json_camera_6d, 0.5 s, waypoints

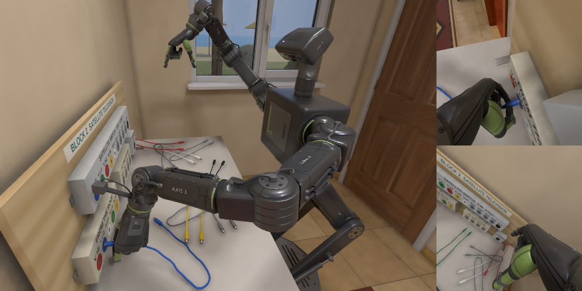R -157 -330 902, -3 89 45, -98 7 -20, 72, tips 15 -12 123, 15 105 124, 6 44 75, -10 40 66, -21 39 60. L -277 264 593, -59 50 64, -16 -84 51, 0, tips 17 -37 105, 18 -58 108, 7 -45 63, -10 -43 56, -22 -42 51. Base. Camera 574, 3 -89 -45
{"right": {"position": [-0.157, -0.330, 0.902], "rotation": [0.208, 0.445, -0.871, -0.978, 0.069, -0.198], "gripper": 0.072, "thumb": [0.015, -0.012, 0.123], "index": [0.015, 0.105, 0.124], "middle": [0.006, 0.044, 0.075], "ring": [-0.010, 0.040, 0.066], "little": [-0.021, 0.039, 0.060]}, "left": {"position": [-0.277, 0.264, 0.593], "rotation": [-0.792, -0.202, -0.576, -0.157, -0.844, 0.512], "gripper": 0.000, "thumb": [0.017, -0.037, 0.105], "index": [0.018, -0.058, 0.108], "middle": [0.007, -0.045, 0.063], "ring": [-0.010, -0.043, 0.056], "little": [-0.022, -0.042, 0.051]}, "base": [0.000, 0.000, 0.000]}

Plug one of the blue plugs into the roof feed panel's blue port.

{"right": {"position": [-0.158, -0.330, 0.902], "rotation": [0.208, 0.445, -0.871, -0.978, 0.069, -0.198], "gripper": 0.072, "thumb": [0.015, -0.012, 0.123], "index": [0.015, 0.106, 0.124], "middle": [0.006, 0.044, 0.075], "ring": [-0.010, 0.040, 0.066], "little": [-0.020, 0.039, 0.060]}, "left": {"position": [-0.288, 0.261, 0.590], "rotation": [-0.789, -0.208, -0.578, -0.153, -0.845, 0.512], "gripper": 0.000, "thumb": [0.024, -0.065, 0.083], "index": [0.026, -0.029, 0.083], "middle": [0.007, -0.046, 0.062], "ring": [-0.010, -0.043, 0.055], "little": [-0.021, -0.042, 0.051]}, "base": [0.000, 0.000, 0.000]}
